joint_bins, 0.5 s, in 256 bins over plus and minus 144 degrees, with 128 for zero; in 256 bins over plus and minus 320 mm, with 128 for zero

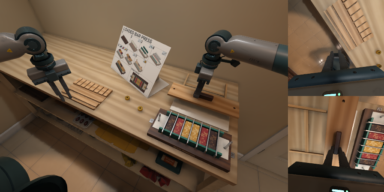R joints 93 24 -92 90 -88 88 -15, 652 -94 101, 1 0 -100, -98 17 -1, 20. L joints 130 84 -127 122 -85 91 90, 429 490 125, 0 0 -100, 80 -59 0, 20. Torso joints 693. Base. Camera 133 25 560, 67 20 -72, 29 -96 0

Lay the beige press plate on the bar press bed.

131 129 130 146 131 129 145 0 128 128 128 128 128 128 128 39 128 128 128 128
